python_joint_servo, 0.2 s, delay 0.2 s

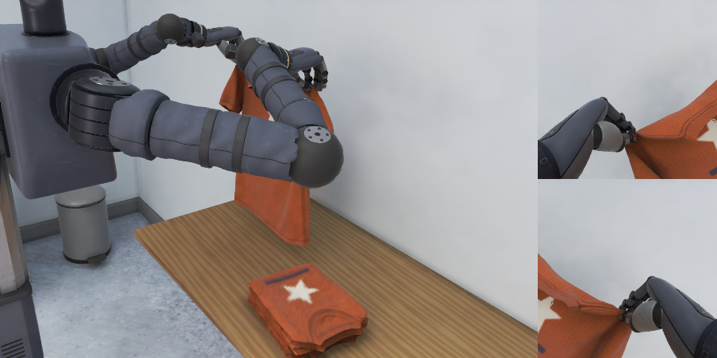R joints 80 49 -66 126 25 -74 67, 584 -134 494, 61 9 -79, 78 12 62, 0, tips 14 40 125, 22 52 126, 4 51 126, -13 47 121, -28 49 109. L joints 68 46 -53 126 23 -78 59, 588 144 494, 62 -8 -78, -78 10 -62, 0, tips 15 -38 126, 21 -51 126, 4 -46 125, -13 -47 121, -28 -49 109. Torso joints 804. Base. Camera -174 -947 769, 57 70 -43, 79 -60 6
right.servo_j([1.392, 0.856, -1.155, 2.206, 0.444, -1.296, 1.174])
right.gripper.move(0.000)
right.move_thumb(0.014, 0.040, 0.125)
right.move_index(0.022, 0.052, 0.126)
right.move_middle(0.004, 0.051, 0.126)
right.move_ring(-0.013, 0.047, 0.121)
right.move_little(-0.028, 0.049, 0.109)
left.servo_j([1.193, 0.794, -0.918, 2.200, 0.405, -1.357, 1.021])
left.gripper.move(0.000)
left.move_thumb(0.015, -0.038, 0.126)
left.move_index(0.021, -0.051, 0.126)
left.move_middle(0.004, -0.046, 0.125)
left.move_ring(-0.013, -0.047, 0.121)
left.move_little(-0.028, -0.049, 0.109)
torso.move(0.804)
base.move(0.000, 0.000, 0.000)

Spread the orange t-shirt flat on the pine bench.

right.servo_j([1.386, 0.836, -1.158, 2.167, 0.431, -1.270, 1.165])
right.move_thumb(0.020, 0.074, 0.107)
right.move_index(0.019, 0.030, 0.116)
right.move_middle(0.005, 0.042, 0.121)
right.move_ring(-0.013, 0.048, 0.121)
left.servo_j([1.185, 0.809, -0.909, 2.162, 0.431, -1.287, 0.990])
left.move_thumb(0.019, -0.076, 0.107)
left.move_index(0.019, -0.030, 0.116)
left.move_middle(0.005, -0.039, 0.120)
left.move_little(-0.028, -0.050, 0.109)
